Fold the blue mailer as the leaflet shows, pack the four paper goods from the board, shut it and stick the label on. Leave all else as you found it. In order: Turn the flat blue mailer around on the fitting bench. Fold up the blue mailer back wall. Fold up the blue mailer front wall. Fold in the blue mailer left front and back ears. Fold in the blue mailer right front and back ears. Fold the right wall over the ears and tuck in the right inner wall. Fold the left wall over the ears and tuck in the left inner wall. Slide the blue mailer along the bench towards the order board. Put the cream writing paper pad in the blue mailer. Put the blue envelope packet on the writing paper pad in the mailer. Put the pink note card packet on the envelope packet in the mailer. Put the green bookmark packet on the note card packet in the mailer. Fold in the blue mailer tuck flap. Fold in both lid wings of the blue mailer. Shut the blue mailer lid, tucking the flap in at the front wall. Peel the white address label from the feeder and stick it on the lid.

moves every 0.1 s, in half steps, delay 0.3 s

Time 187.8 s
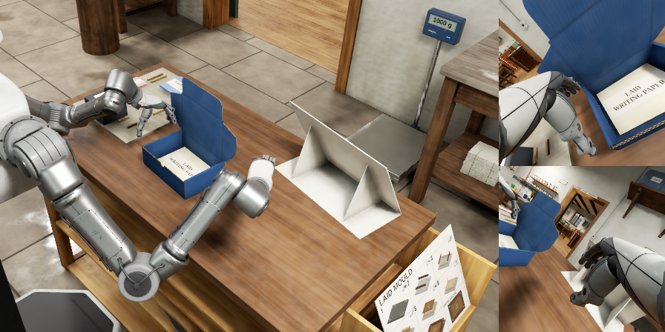C539 R520753540511584554517445582064t512511634i525591636m506591636r488591631e445772465 L433772628504600497426501433104t508515630i525383632m507382632r489382628e343773635

Re523522501 Le526522505
Re521522502 Le524520507
Re519520502 Le517506523
Re517516502 Le507490541
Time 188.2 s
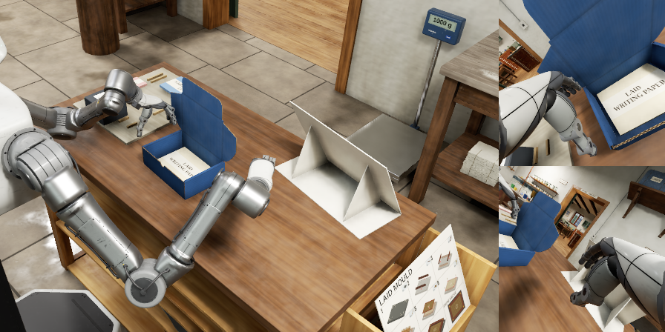C539 R520753540511584554517445582064t512511634i525591636m506591636r488591631e449777464 L433772628504600497426501433104t508515630i525383632m507382632r489382628e348778636

Re513512501 L496498501e502482545
R496498499e511510502 L496500501e501484534
R496500499e507508503 Le501490522
hold
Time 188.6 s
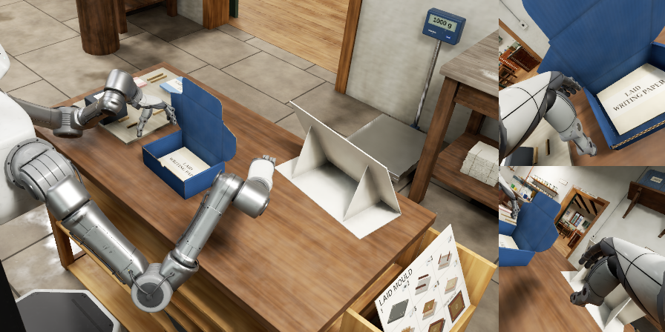C539 R520753540511584554517445582064t512511634i525591636m506591636r488591631e453781464 L433772628504600497426501433104t508515630i525383632m507382632r489382628e351779640

hold
hold
hold
L478498521e474486532
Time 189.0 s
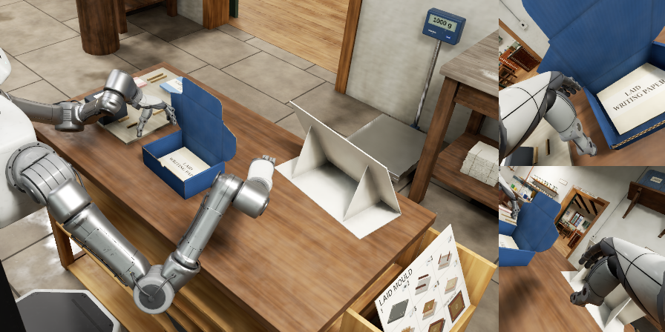C539 R520753540511584554517445582064t512511634i525591636m506591636r488591631e454783464 L433772628504600497426501433104t508515630i525383632m507382632r489382628e351777646

L455494547e441466566
L427492576498498498500e399444598
L412490595e366422607
L421492607498498498500e361414594
L445492612t500502499i500498499m500498499r500498499e386434560
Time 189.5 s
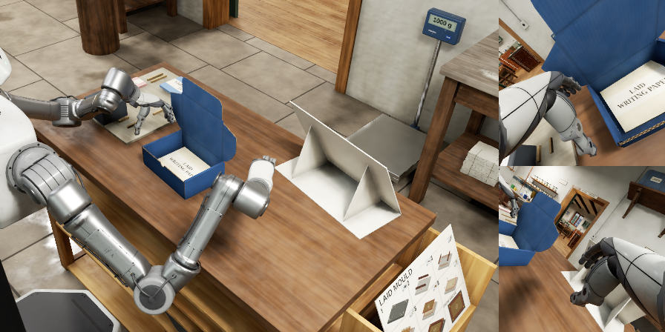C539 R520754540511583554517445582064t512511634i525591636m506591636r488591631e454783464 L429772632504600497426501433104t508515630i525383632m507382632r489382628e345774652

L479496619t499506497i500494497m500494497r500494497e427462530
L509498625t499508496i500492495m500492495r500492495
L532500628500498498500
L547502631
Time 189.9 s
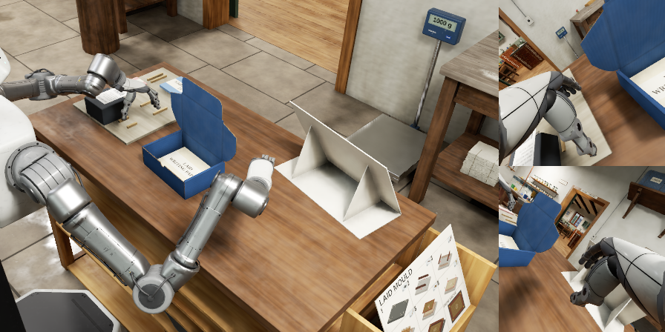C539 R520753540511583554516445582064t512511634i525591636m506591636r488591631e454783464 L415771653505600496426501432104t508515630i525382632m507382632r489382628e320759670

L554502632
L556504631
L556502631
L556502633
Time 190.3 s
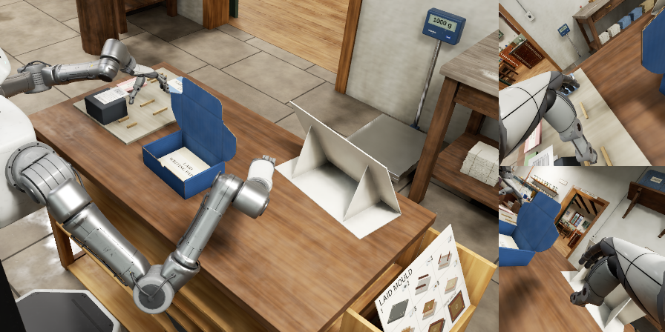C539 R520753540511583554517445582064t512511634i525591636m506591636r488591631e454783464 L421771679505600495427500432104t507523626i525375627m507374627r489374623e317754673

L556502633503498497500
L554504625
L545502603
L531500575
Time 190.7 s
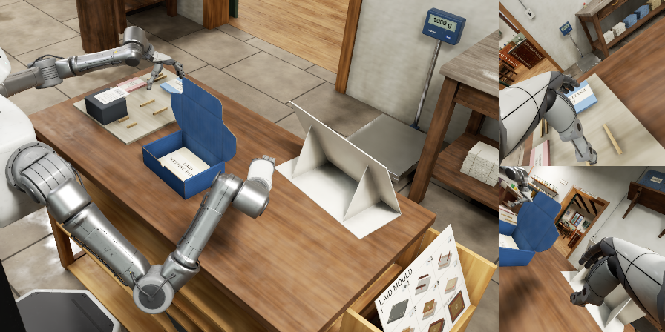C539 R520753540511584554517445582064t512511634i525591636m506591636r488591631e454783464 L433771707504600494427499432104t507523626i525374627m507374627r489374623e329747672

R496496499 L515498540
L503498514
hold
hold
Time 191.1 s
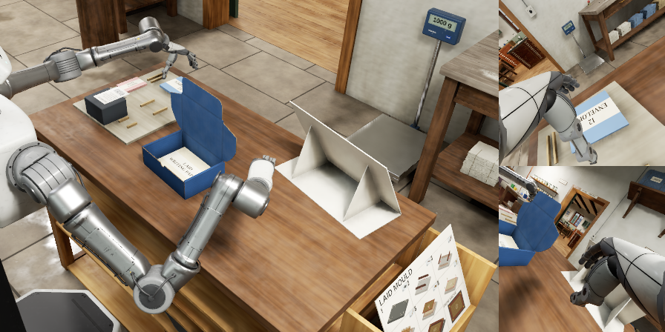C539 R520754540511584554517445582064t512511634i525591636m506591636r488591631e454783464 L443772729505600493427499432104t507523626i525374627m507374627r489374623e348737667

hold
hold
L497500497
L497498495
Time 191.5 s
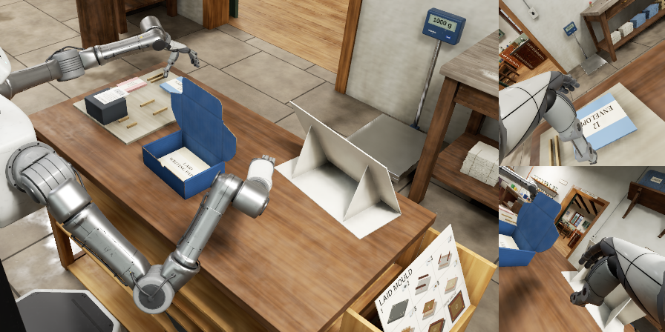C539 R520753540511583554517445582064t512511634i525591636m506591636r488591631e454783464 L444772731505600495427501432104t507523626i525374627m507374627r489374623e350736666

hold
hold
hold
L498526498
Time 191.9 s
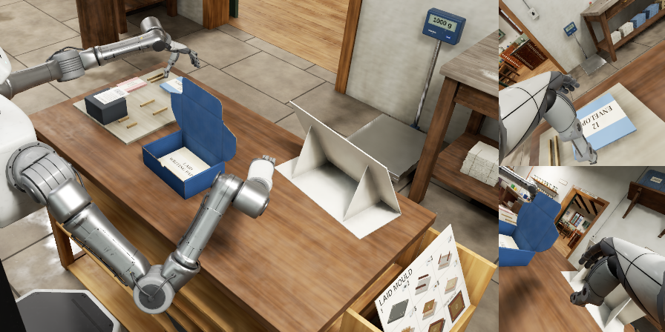C539 R520753540511583554517445582064t512511634i525591636m506591636r488591631e454783464 L444772730505600495427501432104t507523626i525374627m507374627r489374623e350736666

L499556496
L499580494e506534489
L499584494
L495566497
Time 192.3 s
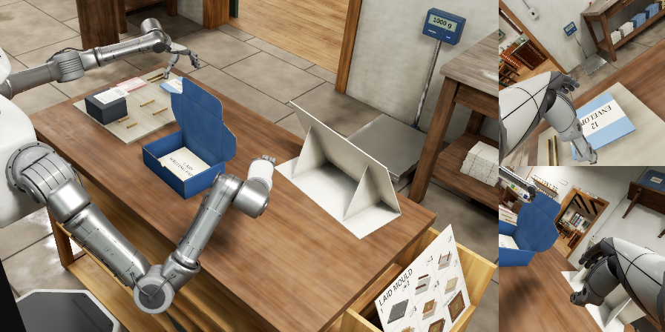C539 R520753540511583554517445582064t512511634i525591636m506591636r488591631e454783464 L444776730505600495427501432104t507523626i525374627m507374627r489374623e350737666

L496542499
L498516498
hold
hold
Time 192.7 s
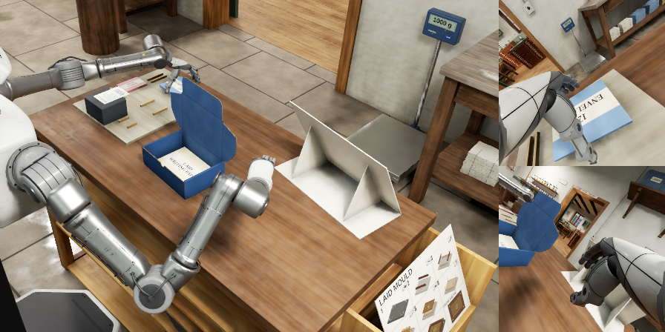C539 R520753540511584554517445582064t512511634i525591636m506591636r488591631e454783464 L444791730505600495427501432104t507523626i525374627m507374627r489374623e350744664

Lt500498500i500503501m500502501r500502501
Lt501495502i500506504m500505504r500505504
Lt501492505i500509506m500508506r500508506
Lt501490506i500510506m500510506r500510506
Lt501494503i500511504m500511504r500511504
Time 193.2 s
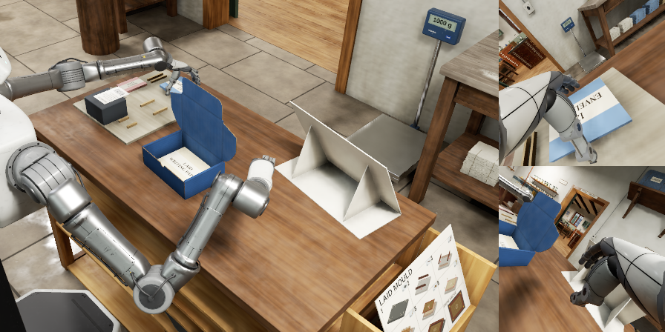C539 R520753540511583554517445582064t512511634i525591636m506591636r488591631e454783464 L445792730505600495427501432104t507522627i525376628m507375628r489375624e350745664

Lt500499499i500506502m500506502r500507502
Lt500496501i500501500m500500499r500505501
Lt501485505i500502501m500500499r500502501
Lt501477506i500507502m500503500r500502501
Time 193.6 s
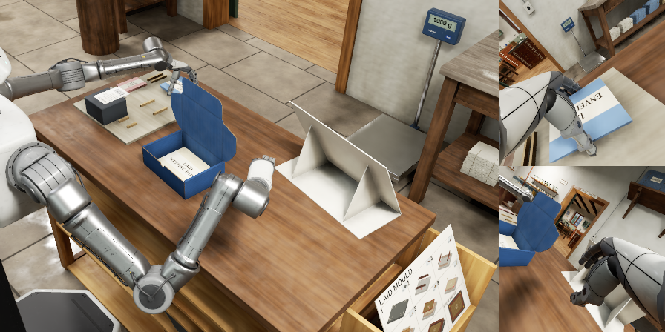C539 R520753540511583554517445582064t512511634i525591636m506591636r488591631e454783464 L445792730505600495427501432104t508515631i525386634m507387635r489387630e350745664

Lt501473505i499511503m500506501r500503501
Lt500475504i499512503r500502500
Lt500477504m500507501
Lt500477504
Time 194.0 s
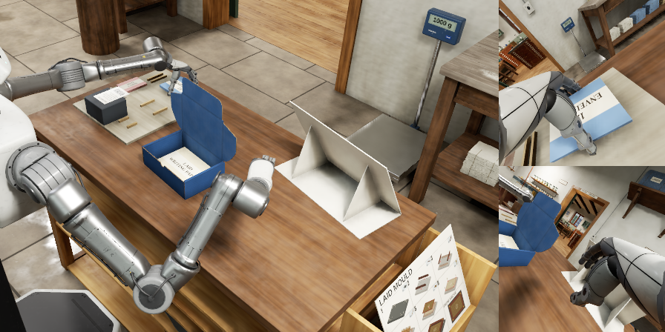C539 R520753540511583554517445582064t512511634i525591636m506591636r488591631e454783464 L444792730505600495427501432104t508513632i525385634m507386634r489386631e350745664

Lt500477504r500502501
Lt500477504
Lt500477504
Lt500477504r500503501
Lt500477504r500504501
Lt500477504
Lt499477504
Lt499477504
L496500499t499477504
L494500499t499477504
Lt499477504
Lt499478504
Lt499478504
Lt499478504
L496494499t499478504r500503501
L496482499t499478504
L498456498t499478504
L498424498t499478504
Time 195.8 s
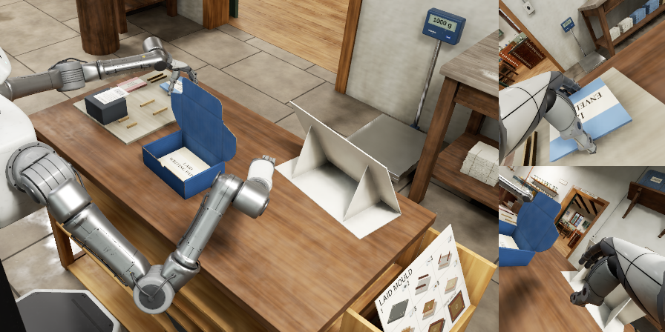C539 R520753540511583554517445582064t512511634i525591636m506591636r488591631e454783464 L444792730505600495427501432104t509512632i525385634m507386634r489386631e350745664

L494400491t499478504
L485392479t499478504
L469416452498500502500t499478504e453482527
L447456419495500503500t498478504
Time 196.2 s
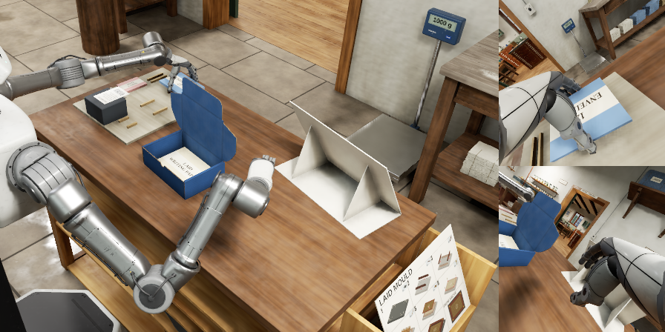C539 R520753540511584554517445582064t512511634i525591636m506591636r488591631e454783464 L444785730505600495427501432104t508512632i525385634m507386634r489386631e349742665

L434488394493500506500t498478504
L427498383493502506500t498478504
L429498381493502506500t498478504m500507501
L428500379493502506500t498478504
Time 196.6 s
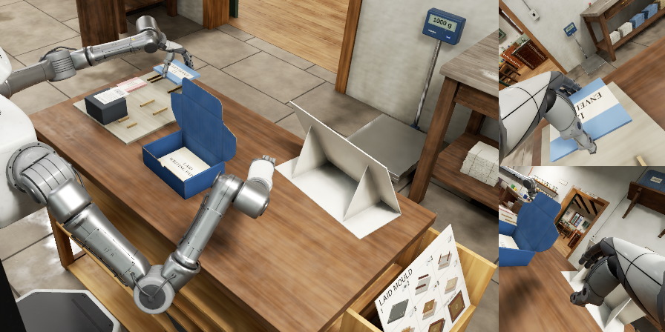C539 R520753540511583554517445582064t512511634i525591636m506591636r488591631e454783464 L439768720505600495427500431104t508512632i525385634m507386634r489386631e338740671

L429500381493502506500t498478504e444522504
L429500381492502508500t498478504e449514503
L429500381492500508500t498478504r501503501e459512501
L431500382492500508500t498478504
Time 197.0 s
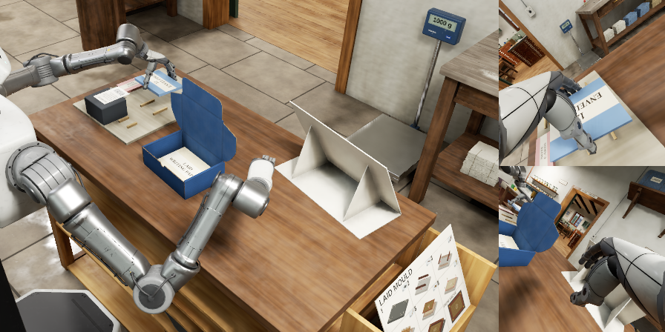C539 R520753540511583554517445582064t512511634i525591636m506591636r488591631e454783464 L424768696502600493427497431104t508512632i525385634m507386634r489386631e321748674

L442498384493502508500t498478504
L463498387493502506500t498478504r500504501e502494502
L492500389495502505500t498478504e531482503
L522498395495502505500t498478504e557468506
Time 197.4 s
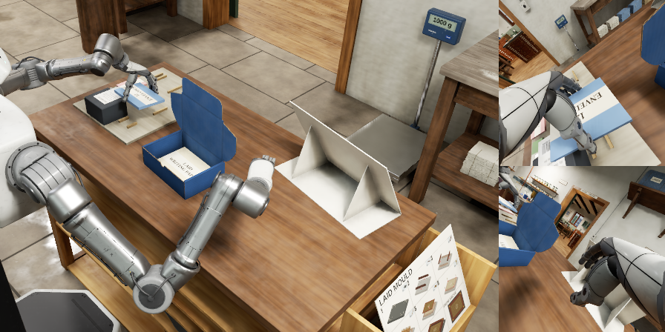C539 R520753540511583554517445582064t512511634i525591636m506591636r488591631e454783464 L410768672499599490428492431104t508512632i525386634m507386634r489386631e311752674

L551498399t498478504i500513503e584456502
L577498405t498478504e607446493
L593498410500500500500t498478504i499512503e620464478
L599496411501502496500t498477504e620458469
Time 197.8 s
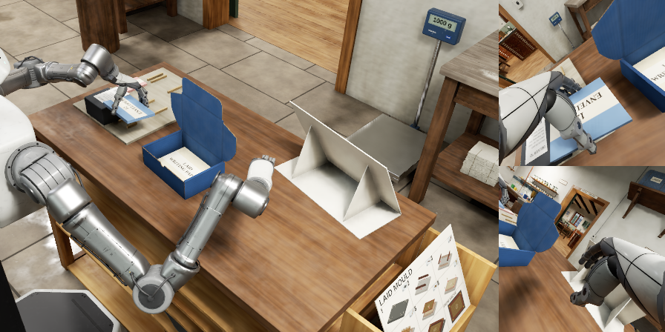C539 R520753540511584554517445582064t512511634i525591636m506591636r488591631e454783464 L407768649496599487427488432104t508512632i525386634m507386634r489386631e315749675

L603496408503502493500t498477504e620464459
L603496410504500491500t498478504e621478445
L601498410508500490500t498478504e614496434
L601498408510502488500t498478504e607496427
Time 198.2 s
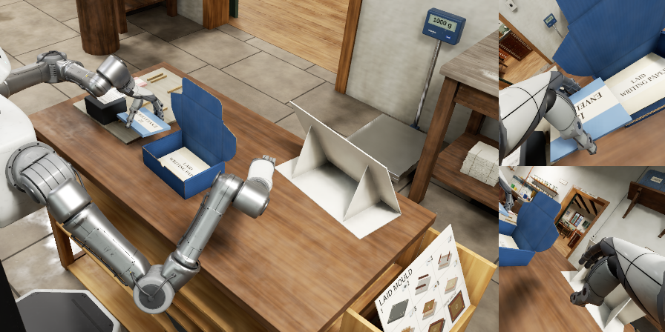C539 R520753540511584554517445582064t512511634i525591636m506591636r488591631e454783464 L425769630495599487427488433104t508512632i525386634m507386634r489386631e339740671

L588498417508502488500t498478504e593494428
L570496435506500490500t498478504e567496442
L542496460505500493500t498478504r500503501e542500460
L517498484t498478504e518500482
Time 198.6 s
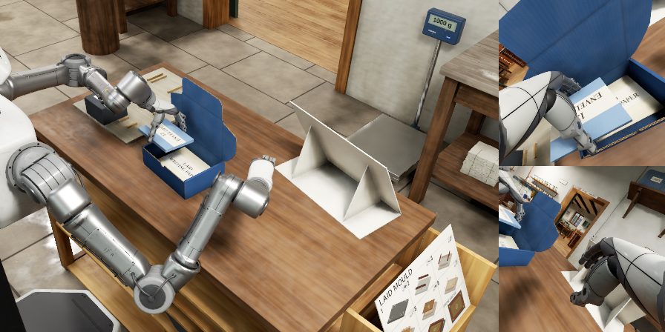C539 R520753540511584554517445582064t512511634i525591636m506591636r488591631e454783464 L447768612501600492426495433104t508512632i525386634m507386634r489386631e363736658

Lt498478504
Lt498478504
Lt498478504
L498496498500500498500t498478504
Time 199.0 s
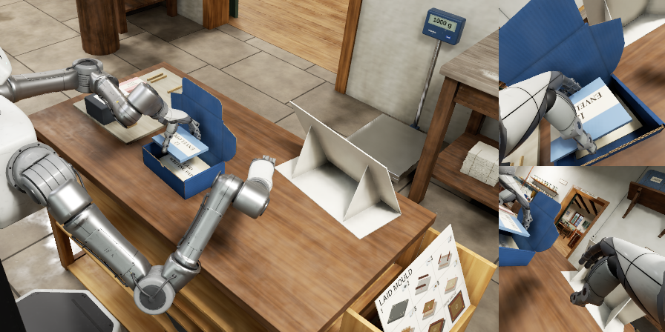C539 R520753540511584554517445582064t512511634i525591636m506591636r488591631e454783464 L457768602504600496426500433104t508512632i525386634m507386634r489386631e372735649

L498500498t498478504m500507501
L498518498t498478504
L498540500t498478504
L496566501t498478504
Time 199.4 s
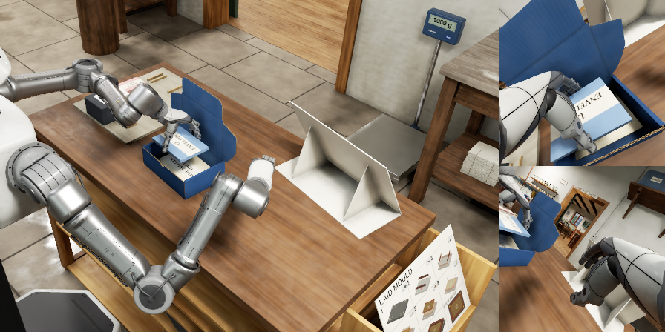C539 R520753540511583554517445582064t512511634i525591636m506591636r488591631e454783464 L457768603505600496426501433104t508512632i525386634m507386634r489386631e372735649

L496584501t498478504
L496588499t498478504r500503500e490546494
L498576500t498478504
L496552501t498478504
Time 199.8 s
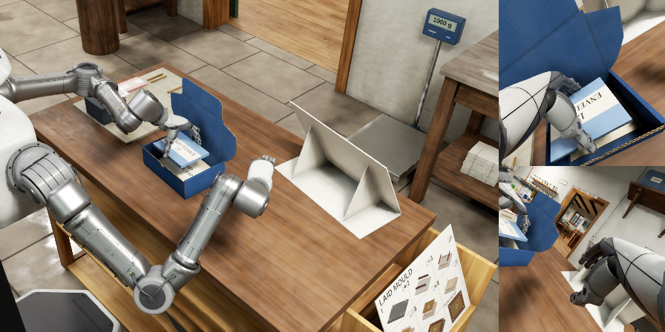C539 R520753540511583554517445582064t512511634i525591636m506591636r488591631e454783464 L458776603505600496426501433104t508512632i525386634m507386634r489386631e371740649

L496528499t499483504i500509503m500506501r500501500
L496510501t499495501i500503501m500502500
Lt500500499i500500499m500499500r500499500
Lt500500499i500499500
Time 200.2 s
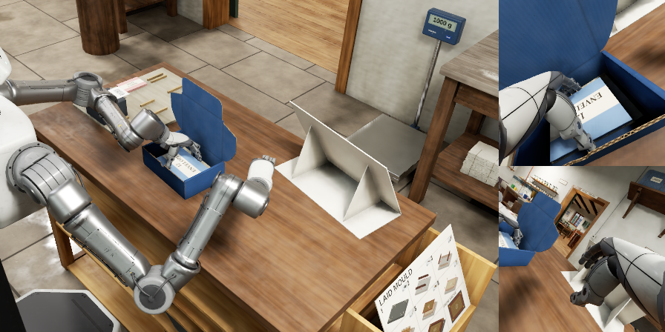C539 R520753540511584554517445582064t512511634i525591636m506591636r488591631e454783464 L458792603505600496426501433104t508512632i525386634m507386634r489386631e369749648

L498500500t500500499i500499499m500499499
Lt500501500i500499499m500498499r500499499
Lt500503499i500498498m500497498r500497498
hold
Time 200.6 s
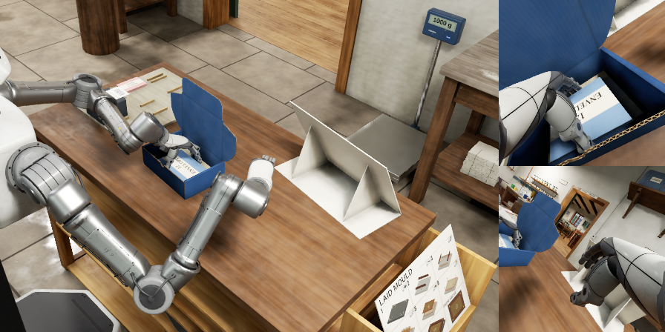C539 R520753540511583554517445582064t512511634i525591636m506591636r488591631e454783464 L457794603506600496426502433104t508514631i525384633m507385634r489385630e369750648

Lt500503498i499500500
hold
Lt500504498
hold
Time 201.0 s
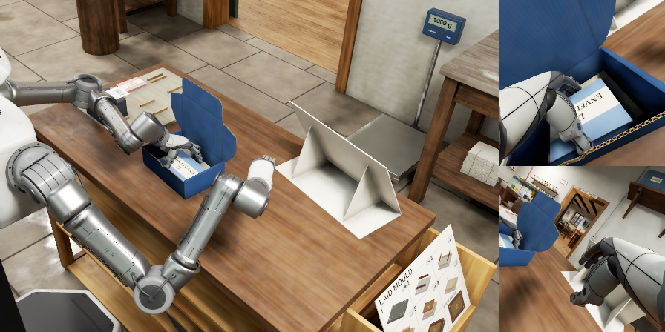C539 R520753540511583554517445582064t512511634i525591636m506591636r488591631e454783464 L458794603506600496426501433104t508515631i525382632m507382632r489382629e369750648

hold
hold
Lt500503500i501500500
L498492498
